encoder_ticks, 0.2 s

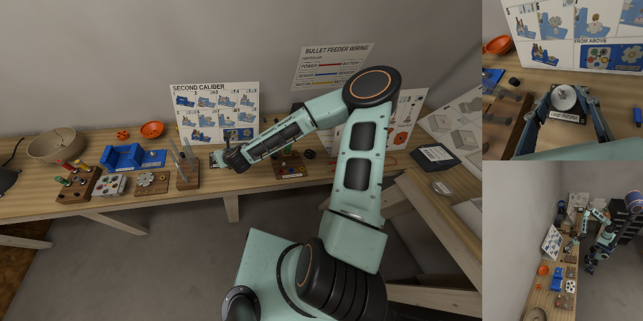R joints 6 63 61 132 -146 52 -70, 399 404 64, 49 52 -70, 73 -69 -1, 58. Torso joints 353. Base. Camera -12 158 678, 54 18 -82, 32 -95 0
2115,2770,2746,3545,392,2636,1249,58,353,0,0,2048

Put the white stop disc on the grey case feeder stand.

2116,2769,2745,3545,397,2631,1247,79,353,0,0,2048
